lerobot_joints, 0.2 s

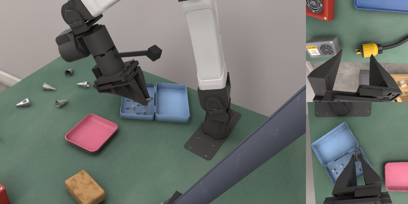R joints 19 20 109 80 88 5, 226 -233 853, -48 -12 -87, -23 97 -1, 16. L joints 2 24 77 79 92 -1, 396 297 913, 0 4 -100, 4 100 4, 75. Camera -80 260 1314, 39 -67 -63, -83 -56 8
{"right_j1.pos": 18.6, "right_j2.pos": 20.2, "right_j3.pos": 109.4, "right_j4.pos": 80.3, "right_j5.pos": 87.7, "right_j6.pos": 5.0, "right_grip.pos": 21, "left_j1.pos": 1.7, "left_j2.pos": 23.9, "left_j3.pos": 77.2, "left_j4.pos": 78.6, "left_j5.pos": 92.0, "left_j6.pos": -0.6, "left_grip.pos": 100}

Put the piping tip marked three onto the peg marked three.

{"right_j1.pos": 18.5, "right_j2.pos": 20.5, "right_j3.pos": 109.9, "right_j4.pos": 79.7, "right_j5.pos": 87.6, "right_j6.pos": 5.0, "right_grip.pos": 20, "left_j1.pos": 1.7, "left_j2.pos": 23.9, "left_j3.pos": 77.2, "left_j4.pos": 78.6, "left_j5.pos": 92.0, "left_j6.pos": -0.6, "left_grip.pos": 100}
